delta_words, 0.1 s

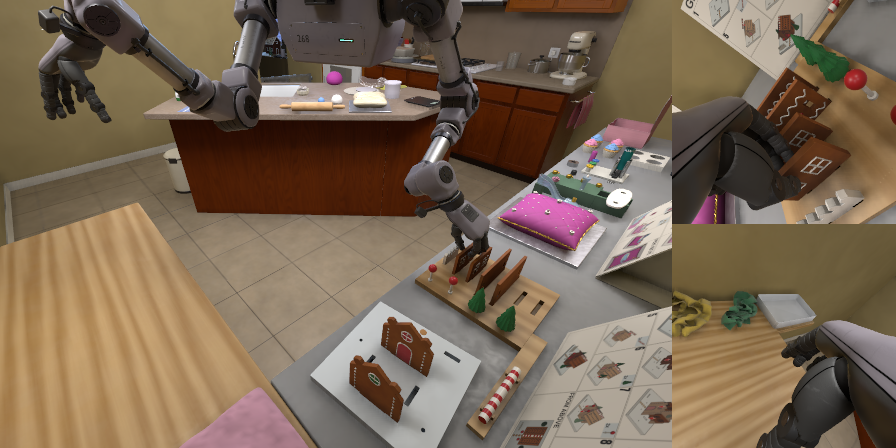R -492 172 620, -2 100 -9, -96 0 26, 96, tips 15 -12 123, 26 105 124, 5 106 125, -16 106 122, -40 102 103. L 348 552 667, 23 95 20, -66 0 75, 13, tips 15 -33 125, 22 -61 125, 5 -61 125, -11 -40 66, -27 -38 59. Base. Camera 630, -1 57 82, 100 1 0

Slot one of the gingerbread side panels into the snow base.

L right 0 close 10t500494500i499506500m500505500r500499500l500500500 B500500500
